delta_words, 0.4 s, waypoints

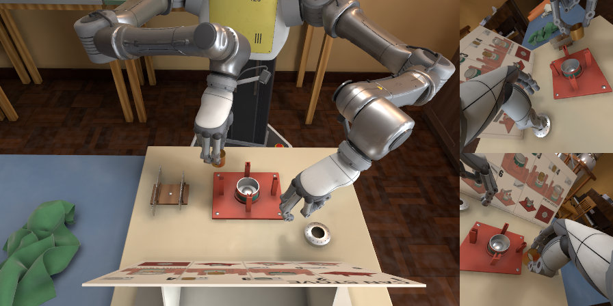R -20 558 525, -1 100 -2, -35 -2 -94, 26, tips 15 28 134, 25 72 135, 7 70 135, -11 44 63. L 169 587 398, -1 100 0, 91 1 41, 64, tips 12 -11 134, 26 -91 136, 7 -91 135, -11 -43 71. Camera 667, 1 73 68, 100 -2 0

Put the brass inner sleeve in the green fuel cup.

R right 67 down 8 near 42 cw 6 close 15t500511498i499494499m500494498r500502498 L right 37 down 36 near 28 cw 11 open 1t500500500i500500500m500500500r500499499
